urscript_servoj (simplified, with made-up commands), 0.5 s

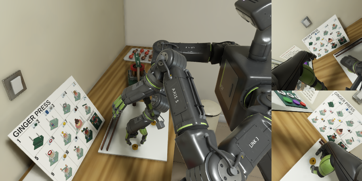R joints 92 3 -113 98 49 -68 99, 459 90 56, -1 0 -100, 98 19 -1, 24, tips 15 20 124, 16 74 125, 6 44 74, -10 40 66, -21 39 60. L joints 89 51 -58 121 71 -102 62, 449 197 307, 0 0 -100, -100 0 0, 96, tips 15 12 123, 21 -106 124, 4 -106 125, -13 -107 122, -28 -104 102. Torso joints 441. Base. Camera 385 726 736, 9 -84 -54, -99 -11 -1
right: servoj([1.6136, 0.0567, -1.9645, 1.7082, 0.8631, -1.1828, 1.7284])
right: rq_move(192)
right: set_thumb([0.015, 0.020, 0.124])
right: set_index([0.016, 0.074, 0.125])
right: set_middle([0.006, 0.044, 0.074])
right: set_ring([-0.010, 0.040, 0.066])
right: set_little([-0.021, 0.039, 0.060])
left: servoj([1.5588, 0.8875, -1.0144, 2.1174, 1.2349, -1.7871, 1.0797])
left: rq_move(0)
left: set_thumb([0.015, 0.012, 0.123])
left: set_index([0.021, -0.106, 0.124])
left: set_middle([0.004, -0.106, 0.125])
left: set_ring([-0.013, -0.107, 0.122])
left: set_little([-0.028, -0.104, 0.102])
set_torso([0.441])
set_base([0.000, 0.000, 0.0000])

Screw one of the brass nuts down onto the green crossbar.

right: servoj([1.6096, 0.0525, -1.9651, 1.7037, 0.8577, -1.1821, 1.7302])
right: rq_move(193)
right: set_index([0.015, 0.074, 0.125])
right: set_middle([0.007, 0.044, 0.075])
right: set_ring([-0.010, 0.040, 0.067])
right: set_little([-0.021, 0.039, 0.059])
set_base([0.000, 0.000, 0.0002])
